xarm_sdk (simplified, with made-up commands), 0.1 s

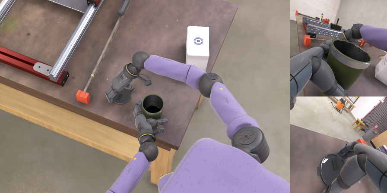R 604 -300 12, 1 2 -100, 50 86 2, 83, tips 17 -13 103, 26 92 106, 7 92 106. L 430 -273 96, -4 -87 -50, -100 4 0, 83, tips 17 20 99, 26 -99 102, 7 -99 102. Camera 29 376 1794, 24 -36 -90, -83 -56 0
right.set_servo_cartesian([603.7, -300.2, 11.8, 178.9, 0.2, 149.9])
right.set_gripper_position(850)
right.move_thumb(16.8, -12.9, 103.4)
right.move_index(26.3, 91.8, 106.1)
right.move_middle(7.2, 91.7, 106.1)
left.set_servo_cartesian([429.8, -273.3, 95.9, -179.5, -60.2, -92.9])
left.set_gripper_position(850)
left.move_thumb(16.6, 19.8, 99.3)
left.move_index(26.3, -99.0, 102.4)
left.move_middle(7.2, -99.0, 102.4)

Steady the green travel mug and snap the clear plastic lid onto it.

right.set_servo_cartesian([602.6, -301.0, 10.0, 179.0, 0.1, 149.9])
right.set_gripper_position(718)
right.move_thumb(16.8, -9.1, 104.9)
right.move_index(26.3, 86.2, 106.4)
right.move_middle(7.2, 86.2, 106.4)
left.set_servo_cartesian([429.7, -273.2, 96.0, -179.5, -60.2, -93.0])
left.move_thumb(16.6, 17.4, 101.3)
left.move_index(26.3, -94.0, 105.4)
left.move_middle(7.2, -94.0, 105.4)
